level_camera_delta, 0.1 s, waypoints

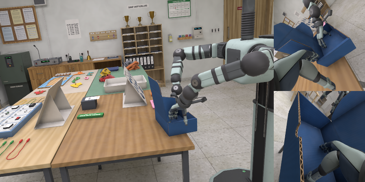R 165 564 1240, -2 100 -3, -59 -3 -81, 81, tips 13 -13 102, 18 90 104, 3 92 104, -11 90 102. L 174 467 1033, -2 100 3, 45 4 -89, 81, tips 13 11 103, 18 -89 104, 3 -87 106, -10 -90 102. Base. Camera 1355, -3 27 96, 100 10 0

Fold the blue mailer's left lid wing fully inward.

R502511501500500499495t502508502i501500500m500496501r500500500 L499499509496500497500t500500500i500499500m501497499r499500500 B500500500
